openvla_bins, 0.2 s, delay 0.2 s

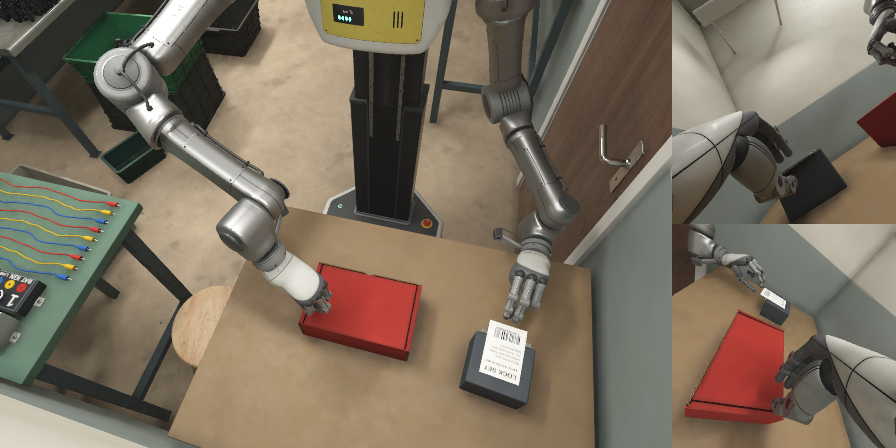R -52 153 875, 6 52 85, 81 48 -34, 22, tips 15 32 134, 25 69 136, 7 69 135, -11 43 71. L 373 189 890, -32 95 1, 27 8 96, 28, tips 15 -29 134, 26 -73 135, 7 -73 135, -11 -43 72. Base. Camera 1808, -7 -53 -84

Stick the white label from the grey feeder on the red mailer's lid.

128 128 128 128 128 128 53 128 128 128 128 128 128 128 128 128 128 128 128 125 135 124 128 129 130 39 128 127 128 128 130 128 128 130 128 128 128 128 128 128 128
